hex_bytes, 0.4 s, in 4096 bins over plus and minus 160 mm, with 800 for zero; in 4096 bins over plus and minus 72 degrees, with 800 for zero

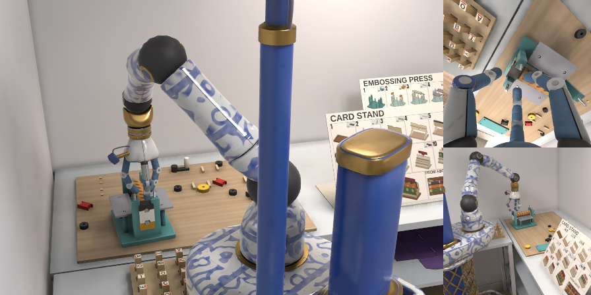R -214 772 1389, 1 100 -8, -31 8 95, 37, tips 0 -38 147, 18 11 147, -18 10 147. Base. Camera 935, 0 43 91, 100 1 0

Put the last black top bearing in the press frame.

8027EF701800800800BE2800800800800800800800800800800800800
